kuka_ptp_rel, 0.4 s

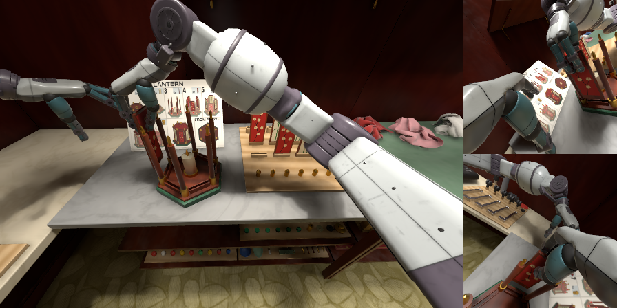R joints 116 11 -58 95 88 -79 -8, 662 233 226, -1 9 -100, 3 100 9, 2, tips 21 46 153, 34 69 155, 9 68 155. L joints 111 82 -61 106 115 -50 -28, 725 395 206, 25 -24 -94, -66 66 -35, 119, tips 22 14 152, 30 -130 154, 6 -130 154. Torso joints 272. Base. Head -1 39. Camera 266 -3 432, 78 -2 -63, -2 -100 0

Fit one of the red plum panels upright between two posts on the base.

R: PTP_REL {A1 -0.68, A2 0.82, A3 -0.76, A4 0.50, A5 0.35, A6 0.97, A7 -0.93}
R: GRIP(0.0)
L: PTP_REL {A1 -0.06, A2 -0.08, A3 -0.07, A4 -0.02, A5 -0.09, A6 0.05, A7 0.03}
SET_torso({t1 0.8})
